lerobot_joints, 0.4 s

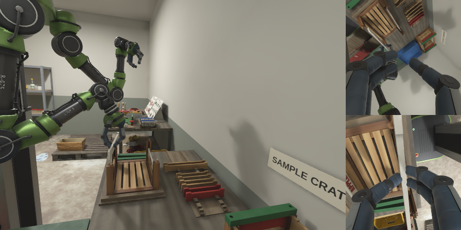R joints -34 -17 139 -20 -92 -146, 332 -85 205, -8 4 -100, -99 10 8, 2, tips 0 -10 144, 12 10 146, -12 10 147. L joints 35 40 136 85 -105 -161, 447 245 595, 17 -61 -77, 74 -44 51, 18, tips 0 18 146, 12 -17 146, -12 -17 147. Torso joints 739. Base. Camera 393 -850 490, 26 95 -18, 97 -25 6
{"right_j1.pos": -34.0, "right_j2.pos": -17.2, "right_j3.pos": 138.7, "right_j4.pos": -20.5, "right_j5.pos": -91.7, "right_j6.pos": -145.8, "right_grip.pos": 2, "right_thumb_x.pos": 0.0, "right_thumb_y.pos": -9.7, "right_thumb_z.pos": 144.3, "right_index_x.pos": 11.5, "right_index_y.pos": 9.7, "right_index_z.pos": 146.4, "right_middle_x.pos": -11.5, "right_middle_y.pos": 9.8, "right_middle_z.pos": 146.6, "left_j1.pos": 34.8, "left_j2.pos": 40.1, "left_j3.pos": 135.7, "left_j4.pos": 84.7, "left_j5.pos": -104.9, "left_j6.pos": -161.5, "left_grip.pos": 14, "left_thumb_x.pos": 0.0, "left_thumb_y.pos": 17.8, "left_thumb_z.pos": 145.6, "left_index_x.pos": 11.5, "left_index_y.pos": -17.0, "left_index_z.pos": 146.3, "left_middle_x.pos": -11.5, "left_middle_y.pos": -16.7, "left_middle_z.pos": 146.8, "t1.pos": 738.6, "forward.pos": 0.0, "left.pos": 0.0, "turn_left.pos": 0.0}

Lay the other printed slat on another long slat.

{"right_j1.pos": -33.8, "right_j2.pos": -18.7, "right_j3.pos": 137.5, "right_j4.pos": -16.8, "right_j5.pos": -88.1, "right_j6.pos": -149.8, "right_grip.pos": 0, "right_thumb_x.pos": 0.0, "right_thumb_y.pos": 17.7, "right_thumb_z.pos": 127.8, "right_index_x.pos": 11.5, "right_index_y.pos": -14.3, "right_index_z.pos": 133.6, "right_middle_x.pos": -11.5, "right_middle_y.pos": -14.4, "right_middle_z.pos": 133.5, "left_j1.pos": 34.8, "left_j2.pos": 40.1, "left_j3.pos": 135.7, "left_j4.pos": 84.8, "left_j5.pos": -104.9, "left_j6.pos": -161.5, "left_grip.pos": 14, "left_thumb_x.pos": 0.0, "left_thumb_y.pos": 18.0, "left_thumb_z.pos": 145.2, "left_index_x.pos": 11.5, "left_index_y.pos": -16.2, "left_index_z.pos": 146.6, "left_middle_x.pos": -11.5, "left_middle_y.pos": -16.4, "left_middle_z.pos": 146.4, "t1.pos": 738.6, "forward.pos": 0.1, "left.pos": 0.0, "turn_left.pos": 0.0}
